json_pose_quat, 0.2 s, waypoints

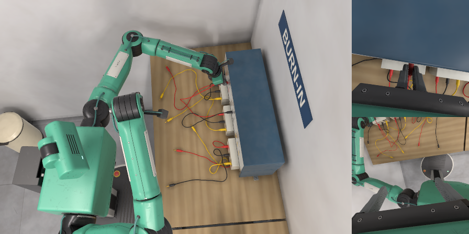R 316 147 650, -3 26 -97, 11 -96 -26, 110. L 631 556 164, 42 5 -91, 12 -99 0, 11. Base. Camera 529 -246 1611, -9 38 -92, 100 5 -8
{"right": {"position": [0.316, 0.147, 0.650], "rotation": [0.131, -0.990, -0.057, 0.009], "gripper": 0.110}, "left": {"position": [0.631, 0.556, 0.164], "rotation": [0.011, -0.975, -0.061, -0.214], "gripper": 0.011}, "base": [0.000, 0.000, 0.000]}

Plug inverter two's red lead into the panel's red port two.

{"right": {"position": [0.315, 0.147, 0.650], "rotation": [0.131, -0.990, -0.057, 0.008]}, "left": {"position": [0.631, 0.555, 0.164], "rotation": [0.013, -0.974, -0.060, -0.217], "gripper": 0.000}}
